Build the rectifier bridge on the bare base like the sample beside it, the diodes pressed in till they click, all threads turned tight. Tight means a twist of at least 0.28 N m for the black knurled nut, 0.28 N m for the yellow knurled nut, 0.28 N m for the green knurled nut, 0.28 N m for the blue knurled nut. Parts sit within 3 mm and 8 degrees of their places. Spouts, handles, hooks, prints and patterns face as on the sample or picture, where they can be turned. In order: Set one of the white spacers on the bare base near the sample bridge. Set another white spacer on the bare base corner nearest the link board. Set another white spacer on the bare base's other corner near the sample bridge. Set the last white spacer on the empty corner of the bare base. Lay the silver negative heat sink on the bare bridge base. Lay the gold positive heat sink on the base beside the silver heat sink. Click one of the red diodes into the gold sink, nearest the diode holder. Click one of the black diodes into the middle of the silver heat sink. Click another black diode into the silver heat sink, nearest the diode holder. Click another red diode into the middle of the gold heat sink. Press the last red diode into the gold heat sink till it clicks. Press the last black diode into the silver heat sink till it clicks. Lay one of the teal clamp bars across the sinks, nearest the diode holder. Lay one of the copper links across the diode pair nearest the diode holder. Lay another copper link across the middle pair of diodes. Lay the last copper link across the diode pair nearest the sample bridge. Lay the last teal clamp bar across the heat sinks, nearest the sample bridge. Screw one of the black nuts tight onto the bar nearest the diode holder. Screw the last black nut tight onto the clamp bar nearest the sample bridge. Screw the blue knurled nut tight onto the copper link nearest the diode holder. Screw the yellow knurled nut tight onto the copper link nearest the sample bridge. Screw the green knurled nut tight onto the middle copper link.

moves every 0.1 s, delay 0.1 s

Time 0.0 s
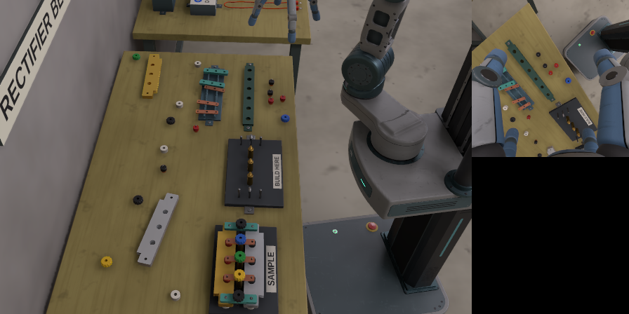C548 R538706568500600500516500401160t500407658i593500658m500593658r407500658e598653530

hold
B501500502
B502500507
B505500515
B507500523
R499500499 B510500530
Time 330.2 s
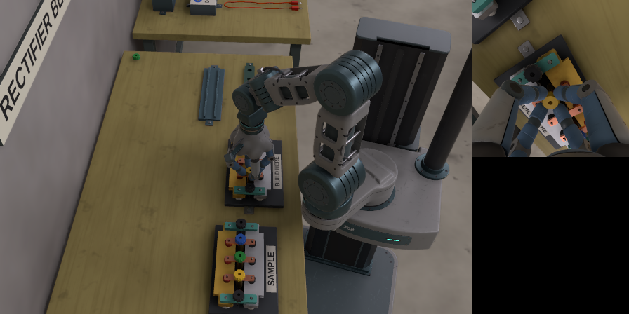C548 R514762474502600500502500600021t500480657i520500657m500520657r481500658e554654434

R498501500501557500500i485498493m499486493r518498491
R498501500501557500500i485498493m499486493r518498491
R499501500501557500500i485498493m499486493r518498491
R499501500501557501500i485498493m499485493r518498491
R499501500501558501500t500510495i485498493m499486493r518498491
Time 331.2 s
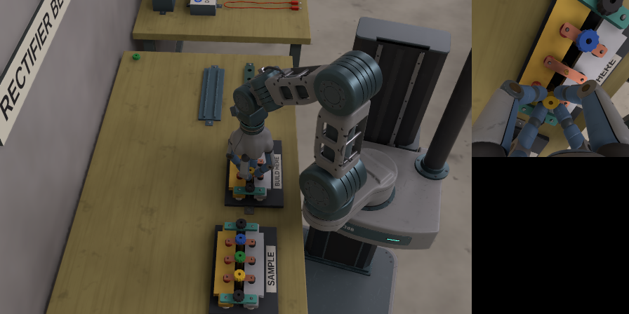C548 R514763474501600500590499457021t500480657i521500658m500520657r481500658e554654434

Ri484498492m499486493r517498491
Ri484498492m499486493r517498491
Rt500510496i484498492m499485493r517498491
Rt500508497i488498495m499489495r513498494
Rt500503499i496499498m500496498r505499498
R499499501500499500500t500499500i501500500m500501500r499500500
R499496501500493500500t500497500i503500500m500503500r497500500
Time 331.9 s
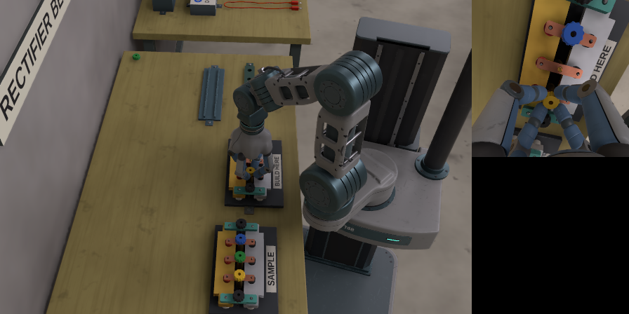C548 R514762474501600500586499449023t500479658i522500658m500521657r480500658e554654434

R500493500500483500500t500495500i505500500m500505500r495500500
R500493500500468500500t500495499i505500499m500505499r493500499
R500496500500456500500t500497500i503500500m500503500r495500500
R500498500499448500500i501500500r497500499
R500499500499443500500
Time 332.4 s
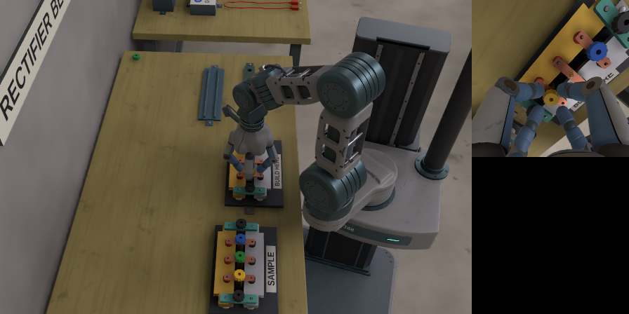C548 R514760474501600500599499511034t500474657i527500658m500527657r473500658e556654433

R500500500499442500500
R500500500500442500500
R501500500500442500500
R501500500499442500500r501500500
R500500500499442500500
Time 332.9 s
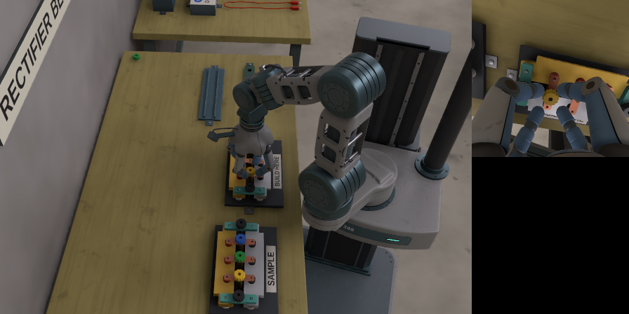C548 R514760474501600500537500593034t500474657i527500658m500527657r473500657e556654433

R499500500499442500500
R500500500500442500500
R500500500500442500500
R500500500499442500500
R501500500499442500500
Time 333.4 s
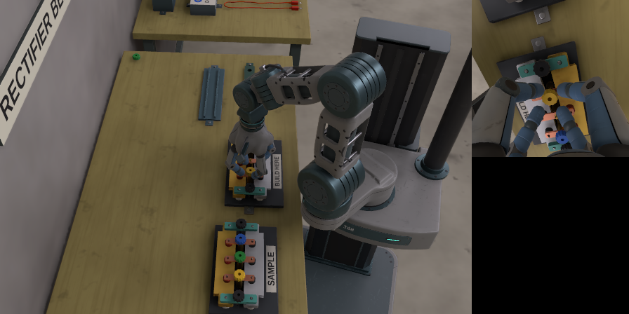C548 R514760474501600500435501576034t500474657i527500658m500527657r474500657e556654433

R501500500500442500500
R500500500500442500500
R500500500500442499500
R500500500500442499500
R500500500499442500500
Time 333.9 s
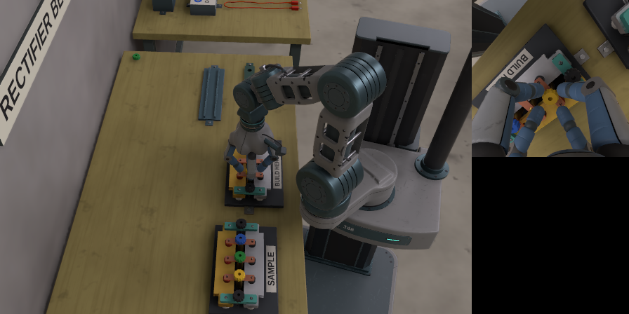C548 R514760474501600500403501477034t500474657i527500658m500527657r474500657e556654433

R500500500499442500500
R500500500500442500500
R500500500500442500500
R500500500499442500500
R500501500499443500500
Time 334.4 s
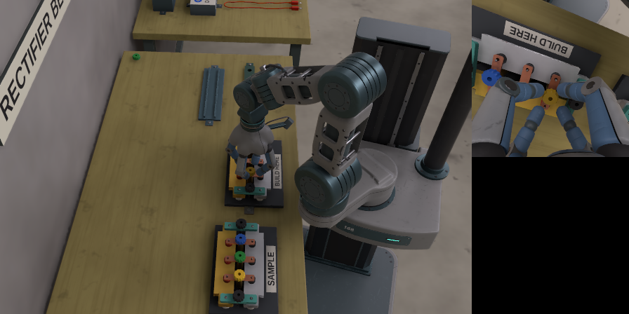C548 R514760474501600500475500403034t500474657i527500658m500527657r474500657e556654433

R501502500500445500500
R501503500500450500500
R500504500500462500500
R500504500500475500500
R500502500500488500500
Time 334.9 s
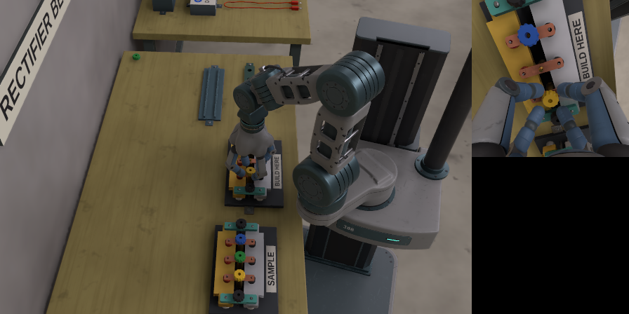C548 R514762474501600500551499414034t500474657i527500658m500527657r474500657e555654434

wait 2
R500500500
Rt500505500i495500500m500495500r504500500
R500501500
R500502500t500505500i494500500m500495500r504500500
Rt500505500i494500500m500495500r504500500
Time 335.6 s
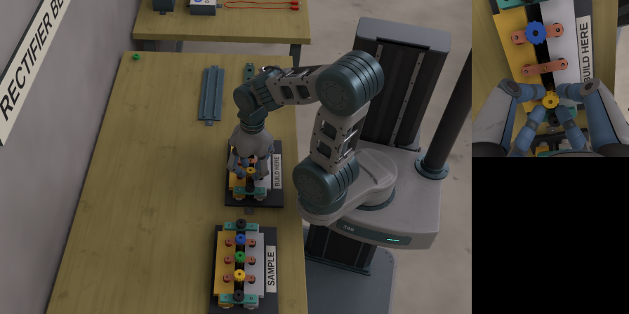C548 R514762474501600500554499416026t500478658i523500658m500523657r477500657e555654434

Rt500500499i494500500m500495500r504500500
Rt500501499i498500499m500499499r501500500
R500501500500501500500t500505497i493500496m500493496r506500497
R500501500500511500500t500510496i487500493m500488494r511500494
R500500500500523500500t500511496i484500492m500484493r515500493
R500500500500538500500t500510496m500485493r514500493
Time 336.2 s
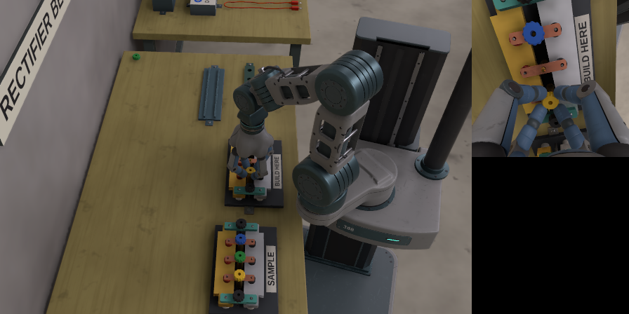C548 R514762475501600500544499410021t500480657i520500657m500520657r480500657e555654434

R500500500500549500500
R500500499501554500500
R500500499501556500500
R500500500501556500500
R500500500500556500500
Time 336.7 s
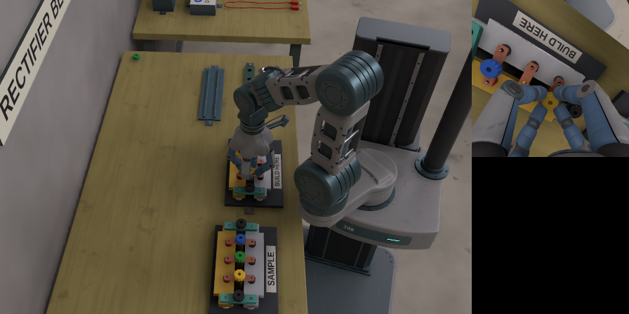C548 R514762474501600500453501412021t500480657i520500657m500520657r480500657e555654434

R500500500500556500500
R500500500500556500500
R500500500501556500500
R500500500501556500500
R500500500500556500500
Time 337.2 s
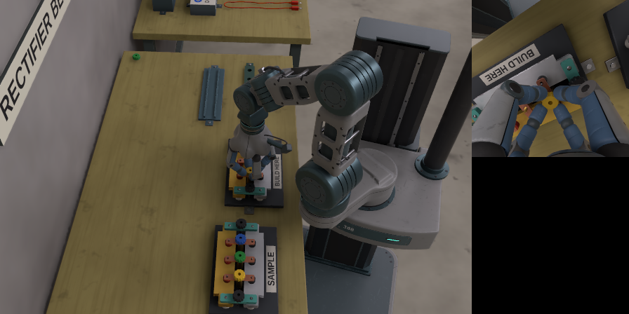C548 R514762474501600500400501496021t500480657i520500657m500520657r480500657e555654434

R500500500500556500500
R500500500500556500500
R500500500501556500500
R500500500501556500500
R500500500500556500500
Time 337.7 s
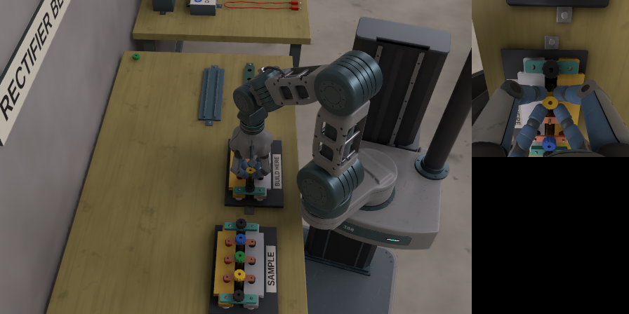C548 R514762474501600500446501584021t500480657i520500657m500520657r480500657e555654434

R500500500500556500500
R501500500501556500500
R501500500501556500500
R501500500500556500500
R501500500500556500500
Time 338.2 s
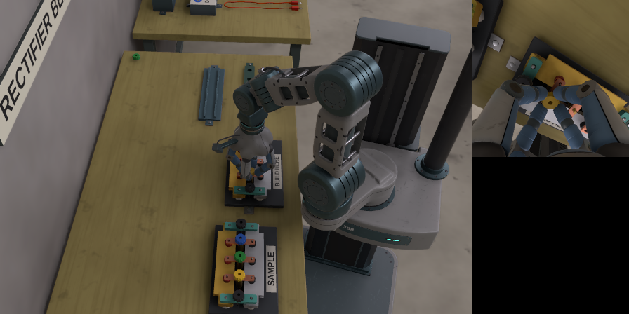C548 R514762474501600500546500589021t500480657i520500657m500520657r480500657e555654434

R501500500500556500500
R501500500501556500500
R501500500501556499500
R501500500500556500500
R501500500500554500500
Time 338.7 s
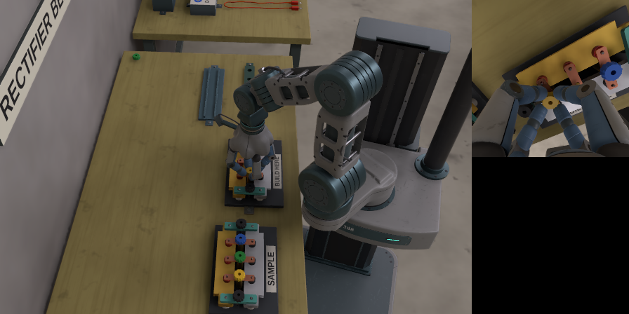C548 R514763474501600500600499504021t500480657i520500657m500520657r480500657e555654434

R501500500500544500500
R500500500500531500500
R500500500500516500500
hold
hold
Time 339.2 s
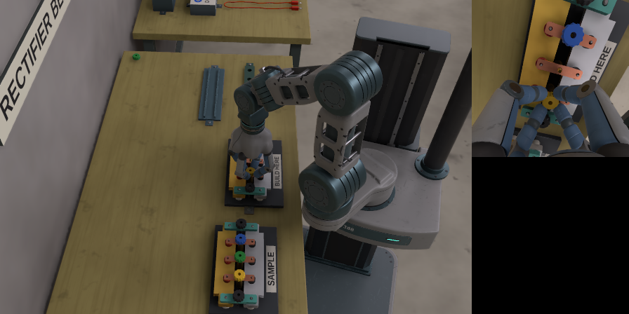C548 R514763475500600500585499448021t500480657i520500657m500520657r480500657e555654434

Rt500507497i489499495m500489495r510499495
R501499499500499500500t500502499i496500498m500496498r504500498
R501496500500492500500t500499500i501500500m500501500r499500500
R500493500500483500500t500497500i503500500m500503500r497500500
R500493500500468500500t500496500i504500500m500505500r495500500
R500495500500455500500i504500500r496500500
